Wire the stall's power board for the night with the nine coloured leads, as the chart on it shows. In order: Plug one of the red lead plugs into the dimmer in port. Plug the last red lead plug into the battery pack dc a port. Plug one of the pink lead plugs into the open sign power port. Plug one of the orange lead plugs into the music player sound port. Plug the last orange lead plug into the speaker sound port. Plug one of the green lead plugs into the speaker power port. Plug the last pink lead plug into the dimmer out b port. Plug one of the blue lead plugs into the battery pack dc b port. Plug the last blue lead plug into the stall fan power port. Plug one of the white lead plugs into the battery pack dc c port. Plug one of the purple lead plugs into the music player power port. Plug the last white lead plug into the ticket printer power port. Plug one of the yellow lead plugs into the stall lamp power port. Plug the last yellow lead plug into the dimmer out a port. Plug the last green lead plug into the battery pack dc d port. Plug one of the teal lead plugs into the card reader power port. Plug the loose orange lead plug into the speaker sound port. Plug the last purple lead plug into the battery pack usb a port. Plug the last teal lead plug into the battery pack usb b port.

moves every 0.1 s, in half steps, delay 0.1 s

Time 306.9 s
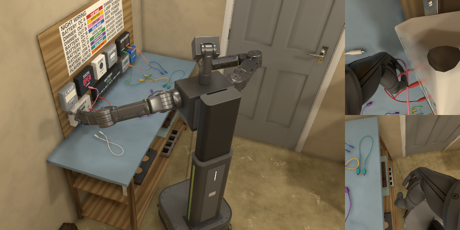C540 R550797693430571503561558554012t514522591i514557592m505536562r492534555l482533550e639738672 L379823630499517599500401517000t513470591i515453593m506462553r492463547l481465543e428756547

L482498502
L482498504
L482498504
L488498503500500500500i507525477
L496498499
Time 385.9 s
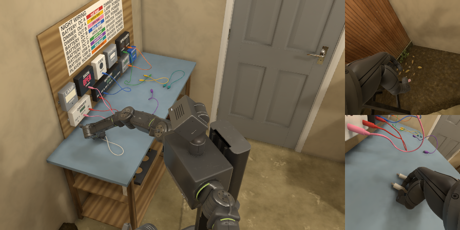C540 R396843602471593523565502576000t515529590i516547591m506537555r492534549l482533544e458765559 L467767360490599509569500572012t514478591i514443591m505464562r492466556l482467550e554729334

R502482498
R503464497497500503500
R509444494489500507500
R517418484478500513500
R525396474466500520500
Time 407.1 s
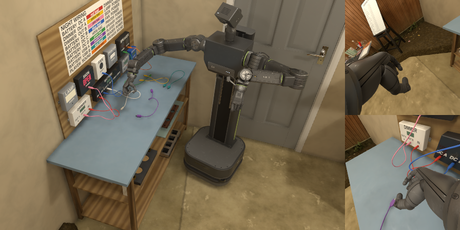C540 R446805664541572445409531473015t514520591i514559591m506536563r492534555l482533550e490765760 L594767582487599503523500597012t514478591i514443591m505464562r492466556l482467550e682729604

R530488481544454556500
R529492483543454554500
R526494486541452554500
R524496488539450555500
R524500488539448555500
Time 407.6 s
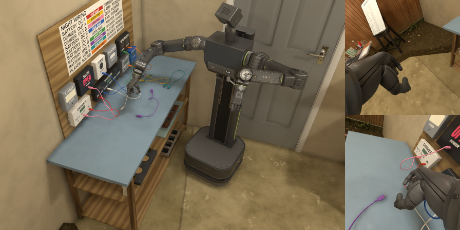C540 R451804661518597484415507448015t514520591i514559591m506536563r492534556l482533550e487765754 L594767582487599503523500597012t514478591i514443591m505464562r492466556l482467550e682729604

R524504488538448557500
R526510488536448557500
R526518486533448556500
R527528484533448556500
R529536481532448558500
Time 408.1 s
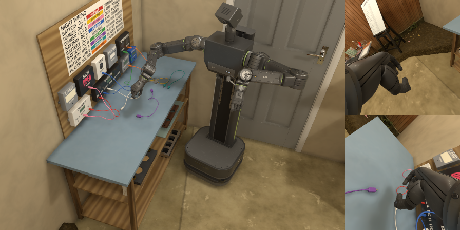C540 R455807659478597511440495420015t514520591i514559591m506536563r492534556l482533550e486767749 L594767582487599503523500597012t514478591i514443591m505464562r492466556l482467550e682729604

R530546481531448556500
R530554481529448555500
R529564481523454548500
R527572484519458539500
R524576488513466528500
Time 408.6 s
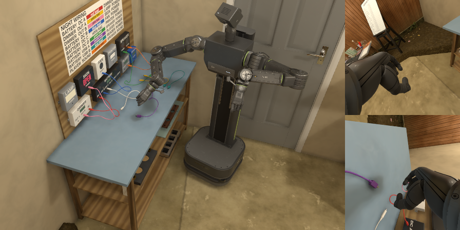C540 R459817655438577514475498403015t514520591i514559591m506536563r492534556l482533550e488773746 L594767582487599503523500597012t514478591i514443591m505464562r492466556l482467550e682729604

R519572492508472517500
R515560494504480509500
R511542495503486503500
R508526498500492502500
hold
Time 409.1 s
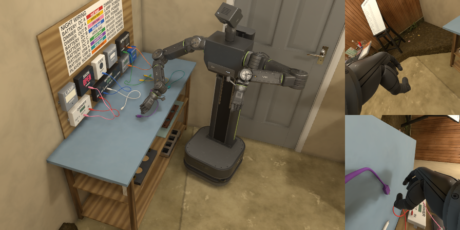C540 R462830653428569507492502400015t514520591i514559591m506536563r492534556l482533550e491779745 L594767582487599503523500597012t514478591i514443591m505464562r492466556l482467550e682729604

hold
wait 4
R498498502
hold
hold
hold
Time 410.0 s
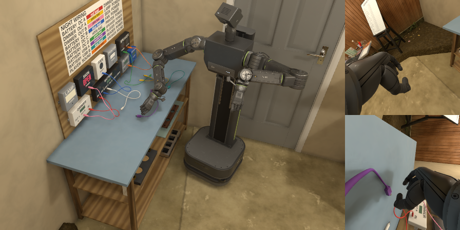C540 R462831652428569506493501400015t514520591i514559591m506536563r492534556l482533550e491779745 L594767582487599503523500597012t514478591i514443591m505464562r492466556l482467550e682729604

R496508501
R490518500
R482534502
R478542503502502500500
R480544503
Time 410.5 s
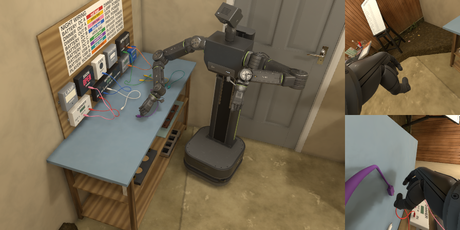C540 R460835652428569506493502400015t514520591i514559591m506536563r492534556l482533550e492780745 L594767582487599503523500597012t514478591i514443591m505464562r492466556l482467550e682729604

R488540503
R497530503
R500520502
hold
hold
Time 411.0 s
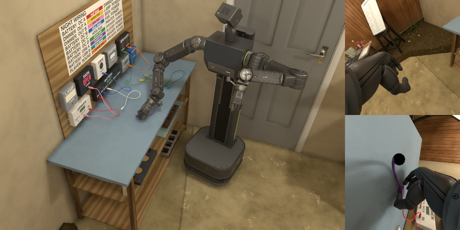C540 R458842653428569507492502400015t514520591i514559591m506536563r492534556l482533550e494784743 L594767582487599503523500597012t514478591i514443591m505464562r492466556l482467550e682729604

R500500502
Rt500503500i500497500
Rt500505500i500495500
hold
Ri500495500
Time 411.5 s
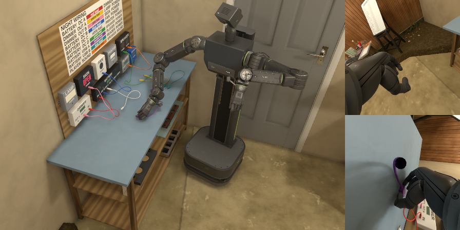C540 R458842653428569507492502400010t514523591i514555591m506536563r492534556l482533550e494784743 L594767582487599503523500597012t514478591i514443591m505464562r492466556l482467550e682729604

Rt500502500i500495500
Ri500495500
Rt500501498i500497498m500500499
Rt501510495i502490494m500500498r500500498l500500498
Rt503518490i504484489m500500497
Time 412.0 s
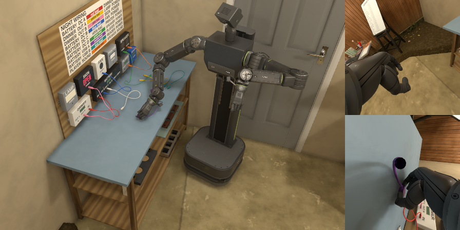C540 R458842653428569507492502400007t514524590i515551591m506536562r492534555l482533550e494784743 L594767582487599503523500597012t514478591i514443591m505464562r492466556l482467550e682729604

Rt502515493i503486492r500500497l501500498
Rt501511495i502489494m500500497l501501498
Rr500500498
Rm500500497r500500498l500500498
Rm500500497r500500498l500500498
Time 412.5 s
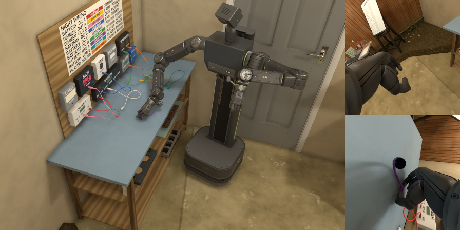C540 R458842653428569507492502400005t515526590i515551591m506537558r492534552l482534547e494784743 L594767582487599503523500597012t514478591i514443591m505464562r492466556l482467550e682729604

hold
Rm500500497r500500498l500500498
hold
R500496502
R500490502m500501499r500501498l500501499
R500478502496500501500
R503464503493500506500e491482512
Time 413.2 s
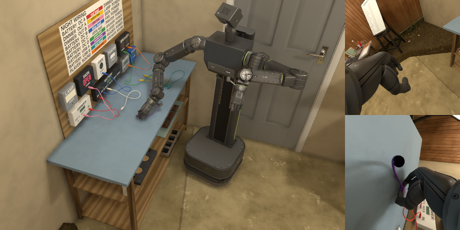C540 R458841653428569507492502400006t515526590i515551591m506537554r492534548l482534544e494784743 L594767582487599503523500597012t514478591i514443591m505464562r492466556l482467550e682729604

R506448509486498511500
R510432516476496520500
R514420524467494528500t501512494i502487493m500500499r499501499l500501499
R515408531459496536500t501515493i503485491
R516394535453498544500t502517491i502483489
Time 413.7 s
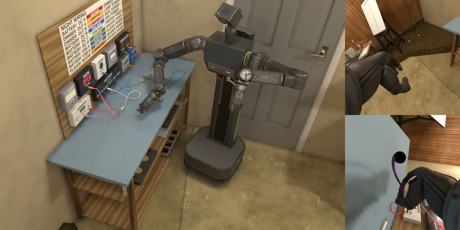C540 R459828655420560496495487401006t514526590i520550592m506538553r492535547l482535543e493779750 L594767582487599503523500597012t514478591i514443591m505464562r492466556l482467550e682729604

R519382539447502547500t504519489i498482487r500501500
R521370540445508547500t504521488i502480485
R522362542447514547500t505524485i505478483e505480532
R522358544449520545500t503524485e505488521
R520356543450526540500e519516518
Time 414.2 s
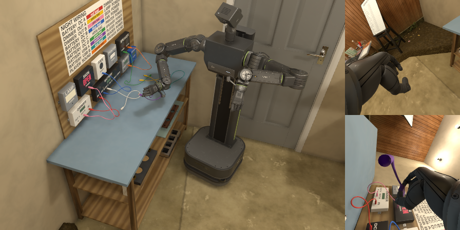C540 R463802663405527484501452412006t516526591i515550592m506538552r491536547l482536543e495775761 L594767582487599503523500597012t514478591i514443591m505464562r492466556l482467550e682729604

R516356544453530535500t502524484e540552515
R514354544456536531500e561584507
R509352547459542528500e577608487
R505350548462548523500e588626453
R500350547464552521500e593632411
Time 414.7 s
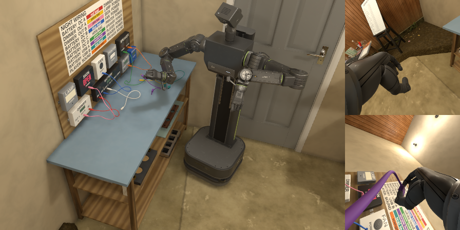C540 R466770671400502502497427432005t516526591i515550592m506538552r491536547l482536543e503784763 L594767582487599503523500597012t514478591i514443591m505464562r492466556l482467550e682729604

R498348546467556516500e588626363
R492348545469560509500e569600318
R487348544470562503500e546560280
R477350544475566498500e521514268
R467358544480566492500e498468275
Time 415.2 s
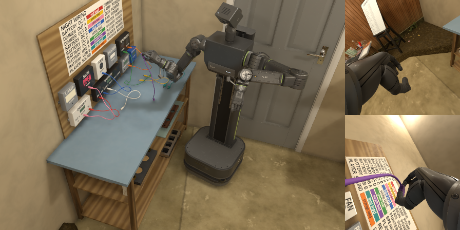C540 R464738682410500543480413456005t516526591i515550592m506538552r491536547l482536543e518807734 L594767582487599503523500597012t514478591i514443591m505464562r492466556l482467550e682729604

R453378548487560489500e487442310
R440406551495548489500e473436371
R438438551502534489500
R444466544506520492500
R460486532507508494500
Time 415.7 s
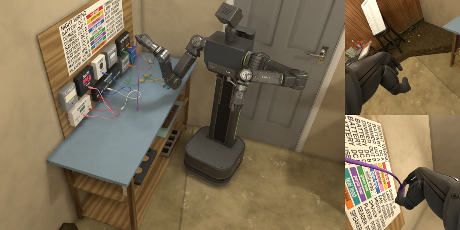C540 R454717692432509573460412473005t516526591i515550592m506538552r491536547l482536543e514799699 L594768582487599503523500597012t514478591i514443591m505464562r492466556l482467550e682729604

hold
Rt501522486i505479485
Rt500518489i504483488m500501499r500501499
R500498502t500513492i503487492l500500499
Rt499511494i502489494
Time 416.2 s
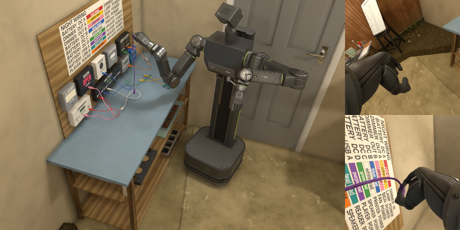C540 R451716695433508574458414471006t516526591i515550592m506538552r492536547l482536542e512797699 L594767582487599503523500597012t514478591i514443591m505464562r492466556l482467550e682729604

hold
Rm500500501l500500501
R501500504
hold
hold
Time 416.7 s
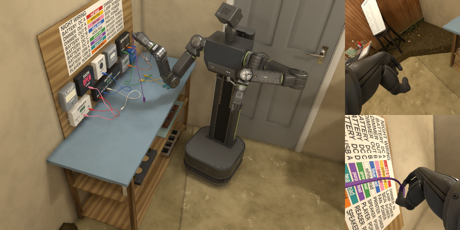C540 R451716695433508574458414471006t514525591i515551592m506538552r492537546l481536542e512797700 L594767582487599503523500597012t514478591i514443591m505464562r492466556l482467550e682729604

hold
hold
hold
B500500506
B501499520
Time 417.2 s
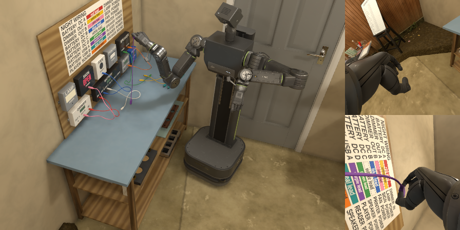C540 R451716695433508574458414471006t514525590i515551592m506538552r492537546l481536543e512797700 L594767582487599503523500597012t514478591i514443591m505464562r492466556l482467550e682729604

B502499538
B503499552
B504498559
B504498558
B503499550
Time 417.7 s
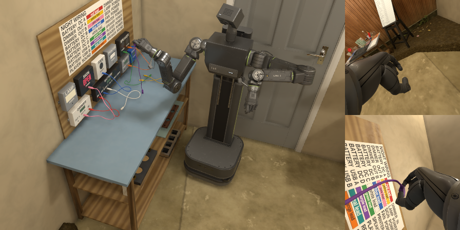C540 R455716668422508562464414464006t514525590i515551592m506538552r492537546l481536543e514797685 L615768581486599501506500600012t514478591i514443591m505464562r492466556l482467550e696729615

B502499535
B501499516
hold
hold
hold
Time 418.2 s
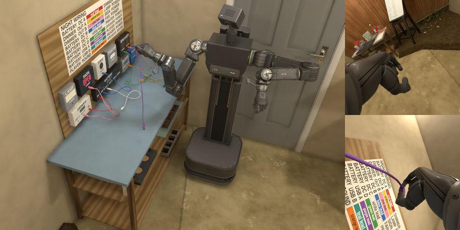C540 R458716654417508555467414462006t514525590i515551592m506538552r492537546l481536543e516797674 L626767581486599500498500600012t514478591i514443591m505464562r492466556l482467550e705729625

hold
hold
hold
hold
Rt502511495i502488493r500500501
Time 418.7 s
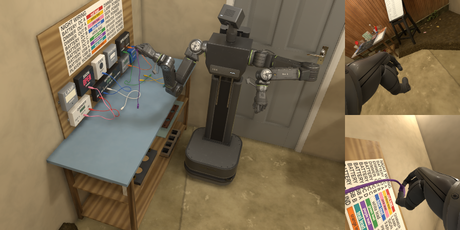C540 R458716654417508555467414462006t514525590i515551592m506538552r492537546l481536543e516797674 L626767581486599500498500600012t514478591i514443591m505464562r492466556l482467550e705729625

R495498505
R484498510502502498500
R475502518506504492500
R467512528513508487500
R471524544522512479500
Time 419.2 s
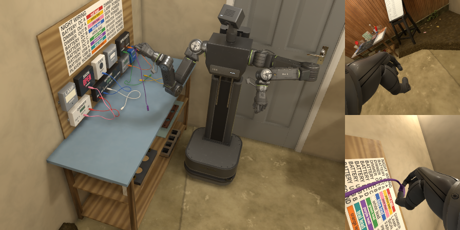C540 R456716656418509556464416460007t514525591i515550592m506538552r492537547l481536543e516796674 L626767581486599500498500600012t514478591i514443591m505464562r492466556l482467550e705729625

R480538558530518471500
R498552572538526461500e533520501
R516562580545530455500t502514494i503486491e546524496
R528566588550532448500t502516492i503484489m500499500e545524500
R532566593553532445500t502519490i504482487e547522498
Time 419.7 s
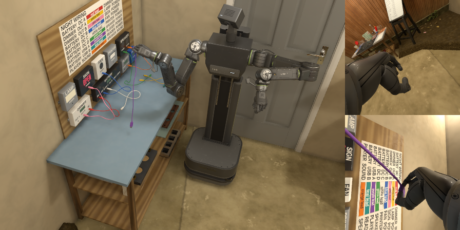C540 R454726670430512571438440449007t515525591i515550592m506538552r492537547l481536543e519799676 L625767581486599500498500600012t514478591i514443591m505464562r492466556l482467550e705729625

R526568597552530441500t503521488i504481485e563514479
R519572600552528439500t503523486i504479483e571510469
R513578602551526437500t504524485i505478482e571506467
R506586605551522435500t503524485e551510488
R500596607548518434500e532518513
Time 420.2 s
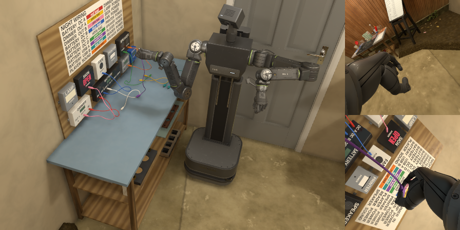C540 R460741691451507587413493451006t515525591i515550592m506538552r492537547l481536543e531803673 L626767581486599500498500600012t514478591i514443591m505464562r492466556l482467550e705729625

R492604610546516432500e524520525
R489610611544514432500e519524537
R484612610540510433500e514524544
R482614611538508432500e510524545
R480616609536506432500e507520539
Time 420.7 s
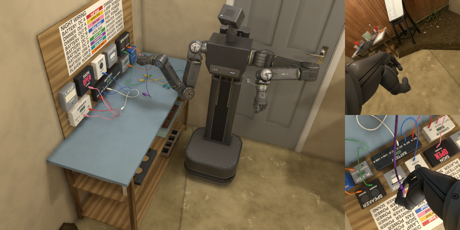C540 R458763714461498592419549467006t516525591i515550592m506538552r492537547l481536543e537808679 L626767581486599500498500600012t514478591i514443591m505464562r492466556l482467550e705729625

R476618610532502435500e504514528
R471618607530500436500e499506513
R467616606527500438500e489496496
R462616601525498439500e473486482
R454616597522496442500e461490499
